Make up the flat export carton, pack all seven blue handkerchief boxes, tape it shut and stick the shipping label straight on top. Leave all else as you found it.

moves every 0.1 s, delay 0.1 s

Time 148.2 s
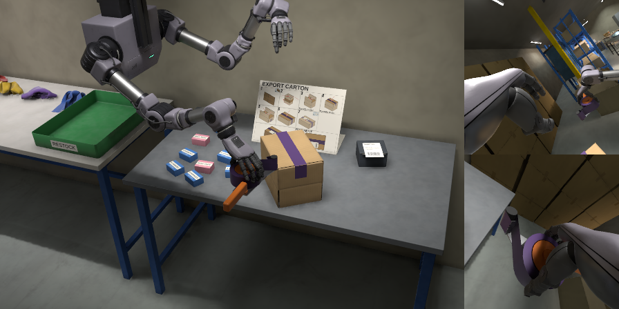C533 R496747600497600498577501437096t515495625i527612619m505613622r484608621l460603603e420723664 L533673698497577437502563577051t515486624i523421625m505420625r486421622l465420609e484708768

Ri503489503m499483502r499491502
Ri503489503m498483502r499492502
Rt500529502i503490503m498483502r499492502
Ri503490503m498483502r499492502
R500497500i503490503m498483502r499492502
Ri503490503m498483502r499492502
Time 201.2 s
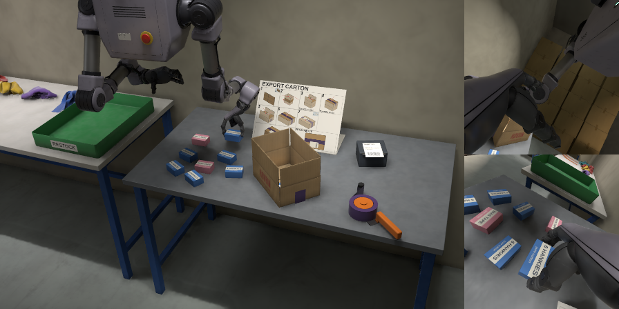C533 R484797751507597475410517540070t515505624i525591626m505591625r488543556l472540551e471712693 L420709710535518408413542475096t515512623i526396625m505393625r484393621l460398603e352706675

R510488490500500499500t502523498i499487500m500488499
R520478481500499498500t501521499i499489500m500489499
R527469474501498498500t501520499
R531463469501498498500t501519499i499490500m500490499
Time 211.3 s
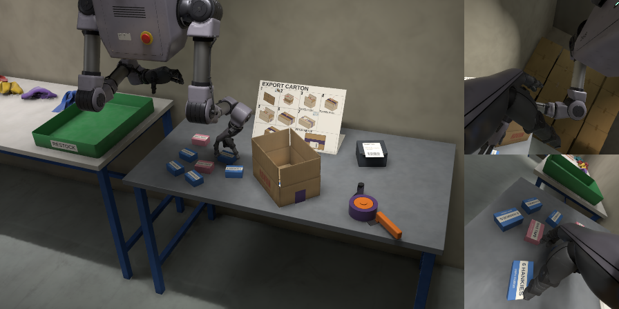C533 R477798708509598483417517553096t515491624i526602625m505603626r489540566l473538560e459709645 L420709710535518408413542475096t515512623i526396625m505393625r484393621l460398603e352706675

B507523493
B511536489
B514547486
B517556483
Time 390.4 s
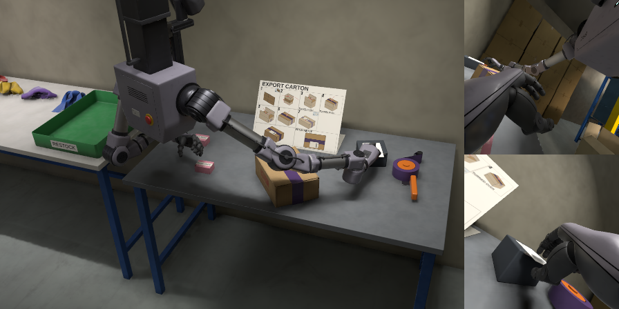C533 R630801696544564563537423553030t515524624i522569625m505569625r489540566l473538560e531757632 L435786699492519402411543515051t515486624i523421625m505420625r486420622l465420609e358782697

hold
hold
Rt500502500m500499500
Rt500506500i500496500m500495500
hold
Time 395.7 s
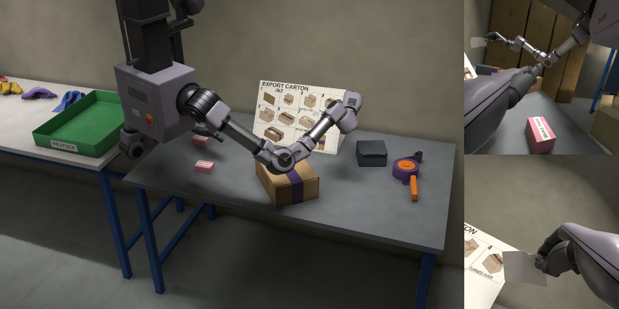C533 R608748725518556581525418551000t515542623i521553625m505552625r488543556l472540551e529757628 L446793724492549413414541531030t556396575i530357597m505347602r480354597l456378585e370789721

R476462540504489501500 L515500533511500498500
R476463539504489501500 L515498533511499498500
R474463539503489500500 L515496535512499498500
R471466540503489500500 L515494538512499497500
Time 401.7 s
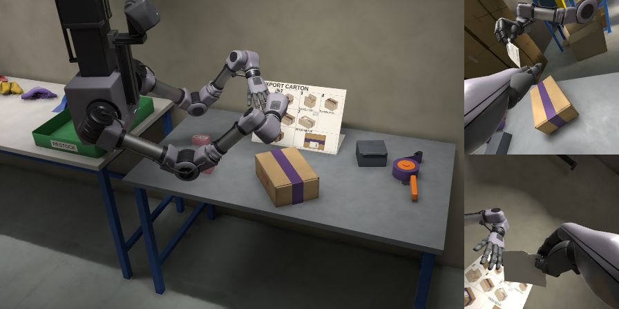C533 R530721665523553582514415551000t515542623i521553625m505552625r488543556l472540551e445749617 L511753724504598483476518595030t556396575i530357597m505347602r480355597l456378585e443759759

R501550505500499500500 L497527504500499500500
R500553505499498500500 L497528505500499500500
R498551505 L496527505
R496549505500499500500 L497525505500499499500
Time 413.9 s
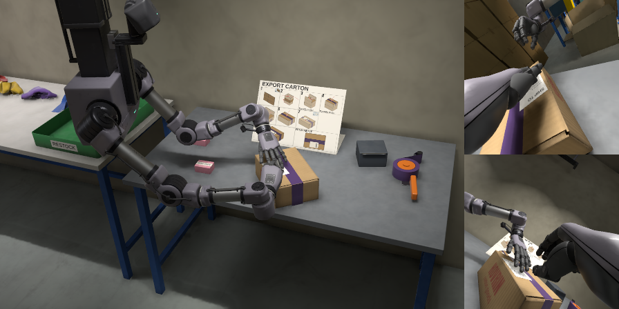C533 R521776636520553582513415551020t515530625i522564625m505564625r489540566l473538559e433762597 L520797686505598482473518595024t556396575i530361601m505354610r480358601l456378585e436772718

R488469479t500497500i500503500m500503501 L493450515m500493493r500497497
R482463478t500493500i501506500m500506501 L489453522m500494493r500499498
R480462478t500490500i501509500m500509500 L486457526
R479461478t500489500i501510500m500510500 L486459528
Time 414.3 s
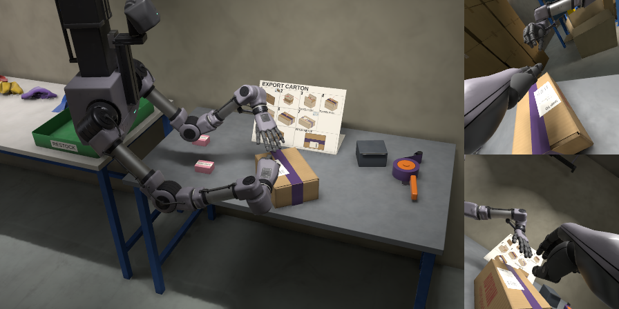C533 R516764628521553582513415552025t515527625i522567625m505567626r489540566l473538559e428764590 L517776692505598483473517595029t556396575i530357597m505348604r480355598l456378585e439770722

R482467481t500489500i501511500m500511500 L488466524r500501500
R487475486t500489500i501511500m500511500 L491475518r500501500
R493486492t500489500i501511500m500511500 L494486510r500497496
Rt500489500i501511500m500511500
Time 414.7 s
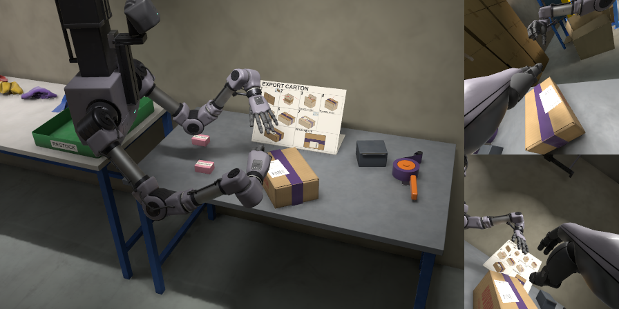C533 R509750620521553582513415552052t515513625i524581626m505581626r489540566l473538559e422764581 L512762702505598484473517595030t556396575i530357597m505347602r480360603l456378585e442768733

Rt500489500i501511500m500511500
R500500500t500489500i501511500m500511500
Rt500489499i501510500m500511500
Rt501489498i501510499m500511500
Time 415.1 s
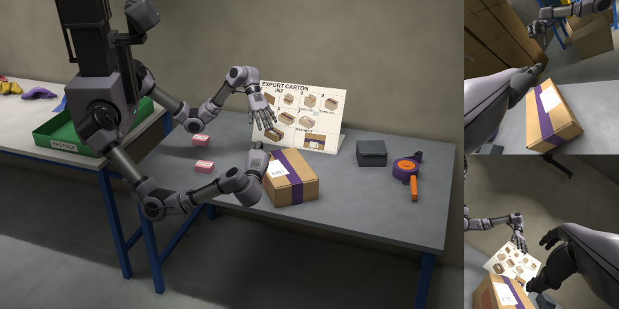C533 R508748620520553582513415551081t514499625i525595626m505595626r489540566l473538559e422764580 L511761703505599483473517595030t556396575i530357597m505347602r480359602l456378585e442767734

hold
Rm500504499
hold
hold
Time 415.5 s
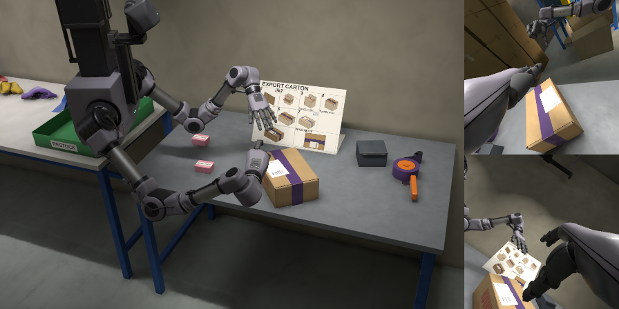C533 R508748620520553582513415551096t515489623i526605625m505606626r489540566l473538559e422764580 L511761703505599483473517595030t556396575i530357597m505347602r480359602l456378585e442767734

hold
hold
hold
hold
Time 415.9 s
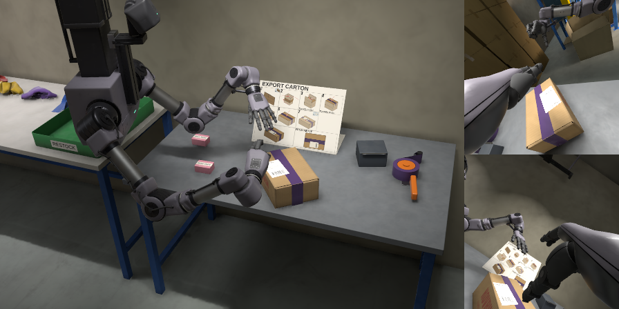C533 R508748620520553582513415551096t515488623i526605624m505606625r489540566l473538559e422764580 L511761703505599483473517595030t556396575i530357597m505347602r480359602l456378585e442767734

hold
hold
hold
hold
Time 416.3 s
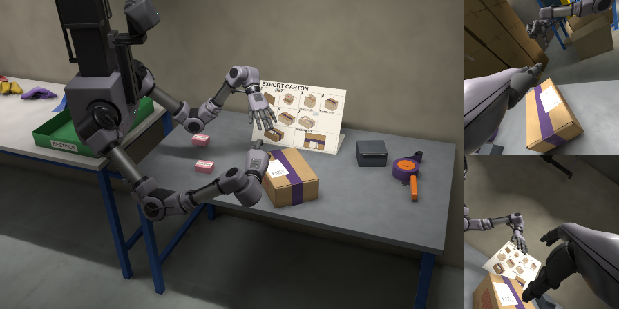C533 R508748620520553582513415551096t515488623i526605624m505606625r489540566l473538559e422764580 L511761703505599483473517595030t556396575i530357597m505347602r480359602l456378585e442767734

done
